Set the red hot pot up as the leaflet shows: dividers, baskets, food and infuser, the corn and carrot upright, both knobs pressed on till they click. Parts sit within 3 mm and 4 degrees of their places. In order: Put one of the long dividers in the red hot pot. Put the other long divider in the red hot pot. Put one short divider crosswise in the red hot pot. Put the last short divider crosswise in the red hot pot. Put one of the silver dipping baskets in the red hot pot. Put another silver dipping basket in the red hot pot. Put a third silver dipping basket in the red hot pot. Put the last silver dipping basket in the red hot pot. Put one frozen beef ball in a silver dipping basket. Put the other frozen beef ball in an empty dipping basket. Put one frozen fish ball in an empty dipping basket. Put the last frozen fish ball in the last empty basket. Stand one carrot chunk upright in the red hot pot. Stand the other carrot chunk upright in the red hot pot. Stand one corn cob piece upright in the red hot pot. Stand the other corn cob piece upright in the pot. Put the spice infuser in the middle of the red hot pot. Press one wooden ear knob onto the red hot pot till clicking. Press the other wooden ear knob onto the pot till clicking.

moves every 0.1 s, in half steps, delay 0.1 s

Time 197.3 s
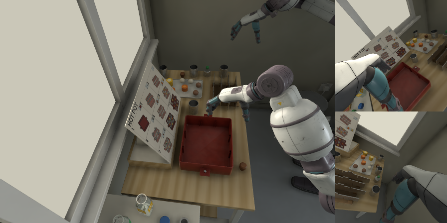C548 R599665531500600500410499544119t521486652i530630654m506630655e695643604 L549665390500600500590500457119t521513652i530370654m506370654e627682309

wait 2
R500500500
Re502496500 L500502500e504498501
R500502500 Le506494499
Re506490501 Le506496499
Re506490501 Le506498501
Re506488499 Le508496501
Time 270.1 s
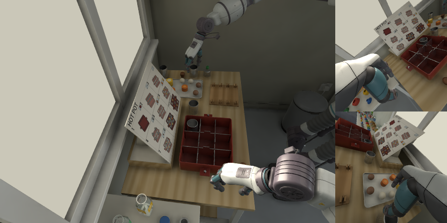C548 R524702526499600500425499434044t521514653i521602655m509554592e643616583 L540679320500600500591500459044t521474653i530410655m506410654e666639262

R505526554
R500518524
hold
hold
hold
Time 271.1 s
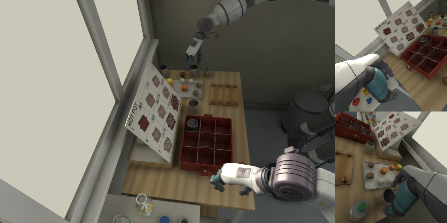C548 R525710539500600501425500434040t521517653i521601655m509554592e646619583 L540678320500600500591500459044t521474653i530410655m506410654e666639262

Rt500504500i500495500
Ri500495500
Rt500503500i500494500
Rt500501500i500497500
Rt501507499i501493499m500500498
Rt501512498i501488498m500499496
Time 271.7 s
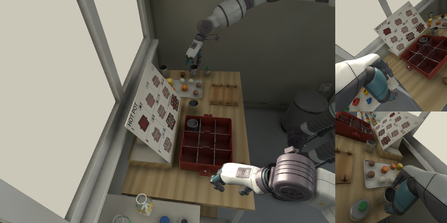C548 R525712538500600501425500434032t521521653i521594655m509554592e645620583 L540678320500600500591500459044t521474653i530410655m506410654e666639262

Rt501514498i502487498
R500494500t501515498i502485498m500500496
R500470498t501515498m500500496
R501440492m500500496e509470510
R504418474m500500496e508458512
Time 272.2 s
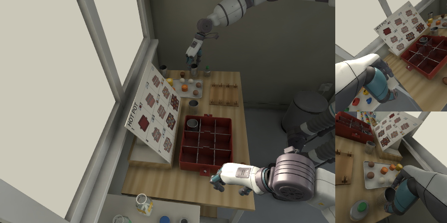C548 R525709538500600501425500434030t521523653i522592655m509553586e646620583 L540678320500600500591500459044t521474653i530410655m506410654e666639262

R510410453e508458512
R518426430m500500496e503468509
R519444412e495474503
R521466398m500501498e487484496
R522478392e479490490
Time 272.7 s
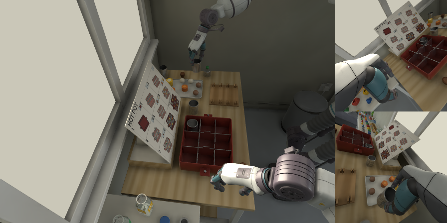C548 R529690522499600501425500434030t521523653i522592655m509553580e647610586 L540679320500600500591500459044t521474653i530410655m506410654e666639262

R525492391498498500500m500502499e474498487
R525498391e470502485
R525500391e465506482
R525498391e461506477
R527502391e458512475
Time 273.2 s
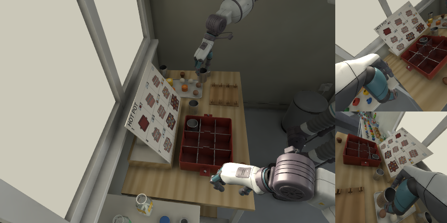C548 R535688493499600501425500434031t521523653i522592655m509556579e640609582 L540678320500600500591500459044t521474653i530410655m506410654e666639262

R523498390e454514470
R525502391e451518467
R524498393e449516463
R524500393e448520459
R525500391e445522452
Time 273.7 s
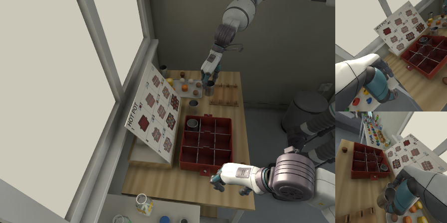C548 R541689465500600501425500434031t521523653i522592655m509556579e628613574 L540678320500600500591500459044t521474653i530410655m506410654e666639262

R525500391e444524448
R525500391e445524444
R525500391e444526438
R525500391e442526433
R524500393e443526430
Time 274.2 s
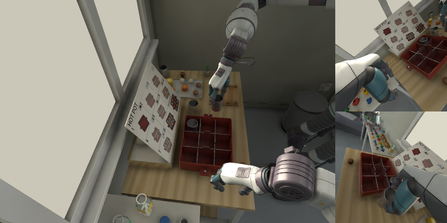C548 R547689436500600500425500434031t521523653i522592655m509556579e613619560 L540678320500600500591500459044t521474653i530410655m506410654e666639262

R524502396e447526428
R521500412e458520436
R515502436e470516450
R508502467
R504502489
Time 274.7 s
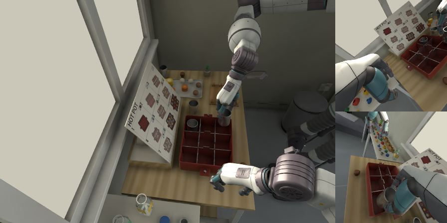C548 R552689413500600500425500434031t521523653i522592655m509556579e600625543 L540678320500600500591500459044t521474653i530410655m506410654e666639262

hold
hold
R496514501
R494530501
R496550499
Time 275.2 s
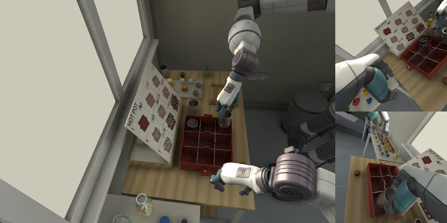C548 R552691413499600500425500434031t521523653i522592655m509556579e600626542 L540678320500600500591500459044t521474653i530410655m506410654e666639262

R498562500e507532493
R500570500e510534491
R500564500e510536491
R500554500e509532493
R502542500t501511498i502489498e507524495
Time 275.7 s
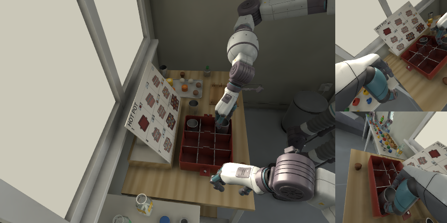C548 R551707413500600500425500434031t521523653i522592655m509556579e602634540 L540678320500600500591500459044t521474653i530410655m506410654e666639262

R500520500t500504500i500496500
R500510500t500499500i500501500
hold
R500500500t500499500
Ri500501500
Rt500497500i499503500
